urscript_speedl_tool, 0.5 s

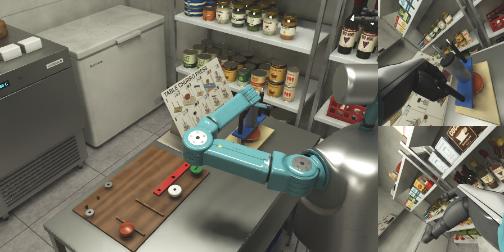R 651 444 1319, -81 -3 58, 58 2 81, 96, tips 15 -12 123, 21 106 124, 4 106 125. L 213 801 1181, -1 98 21, 1 21 -98, 15, tips 14 -31 124, 24 -60 125, 6 -62 125. Base. Camera 991, 0 59 81, 100 0 0

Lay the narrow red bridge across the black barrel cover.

speedl(in_tool([0.000, 0.000, 0.000, 0.00, 0.00, 0.00]), a=5) # right
rq_move(0) # right
set_thumb([0.000, 0.000, 0.000]) # right
set_index([0.000, 0.000, 0.000]) # right
set_middle([0.000, 0.000, 0.000]) # right
speedl(in_tool([-0.009, -0.026, -0.120, 0.00, -0.01, 0.00]), a=5) # left
rq_move(142) # left
set_thumb([0.002, 0.025, 0.000]) # left
set_index([0.000, -0.028, 0.000]) # left
set_middle([0.000, -0.025, 0.000]) # left
set_base([0.000, 0.000, 0.000])
